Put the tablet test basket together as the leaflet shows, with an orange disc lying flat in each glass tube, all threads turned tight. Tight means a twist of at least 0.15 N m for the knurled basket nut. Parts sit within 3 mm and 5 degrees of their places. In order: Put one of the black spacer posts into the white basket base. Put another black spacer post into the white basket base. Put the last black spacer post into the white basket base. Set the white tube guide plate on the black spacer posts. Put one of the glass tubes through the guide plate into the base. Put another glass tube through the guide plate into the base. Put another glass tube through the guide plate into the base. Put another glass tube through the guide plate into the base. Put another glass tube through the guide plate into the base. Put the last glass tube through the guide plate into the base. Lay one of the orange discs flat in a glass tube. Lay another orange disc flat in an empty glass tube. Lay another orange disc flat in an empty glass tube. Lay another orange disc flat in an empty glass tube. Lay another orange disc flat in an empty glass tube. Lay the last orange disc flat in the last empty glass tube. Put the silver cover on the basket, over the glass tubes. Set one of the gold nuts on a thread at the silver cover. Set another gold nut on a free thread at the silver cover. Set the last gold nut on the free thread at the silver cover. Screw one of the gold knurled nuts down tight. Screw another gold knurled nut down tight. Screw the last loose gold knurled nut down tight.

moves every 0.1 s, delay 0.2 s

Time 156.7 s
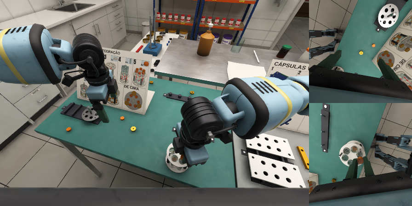C547 R525612293500600500519500402019e601546300 L460594332500600500502500600110e391532295 E500547

R500508501
R501516501
R501515501
R500509500
R500506500
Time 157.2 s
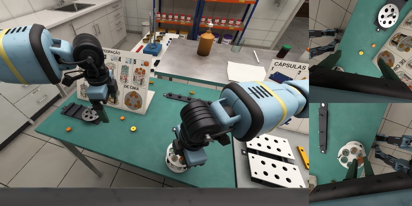C547 R525616293500600500519500402019e601548300 L460594332500600500502500600110e391532295 E500547

R501506501
R501505501
R501503500
hold
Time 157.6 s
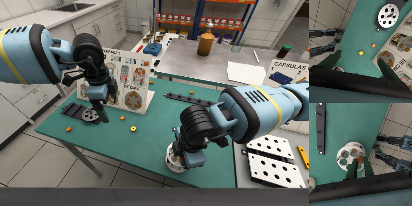C547 R525619294500600500519500402019e601550299 L460594332500600500502500600110e391532295 E500547

hold
hold
R500500500500500500511 L500500500500500500460
L500500500500500500460
L500500500500500500460
